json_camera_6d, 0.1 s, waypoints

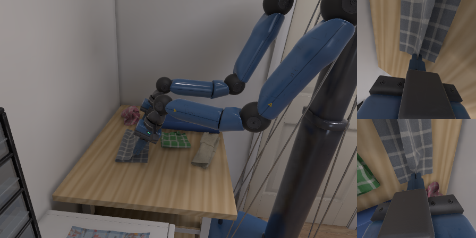R -172 29 1124, -49 80 34, -87 -43 -24, 3. L -165 124 934, -49 79 37, 87 43 24, 2. Base. Camera 583, 6 -90 -44
{"right": {"position": [-0.172, 0.029, 1.124], "rotation": [0.046, 0.417, -0.908, -0.870, -0.430, -0.241], "gripper": 0.003}, "left": {"position": [-0.165, 0.124, 0.934], "rotation": [-0.033, -0.442, 0.896, 0.869, 0.430, 0.244], "gripper": 0.002}, "base": [0.000, 0.000, 0.000]}

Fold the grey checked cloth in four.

{"right": {"position": [-0.159, 0.042, 1.131], "rotation": [0.046, 0.417, -0.908, -0.871, -0.429, -0.241], "gripper": 0.004}, "left": {"position": [-0.151, 0.136, 0.940], "rotation": [-0.033, -0.442, 0.897, 0.870, 0.429, 0.243], "gripper": 0.003}, "base": [0.000, 0.000, 0.000]}
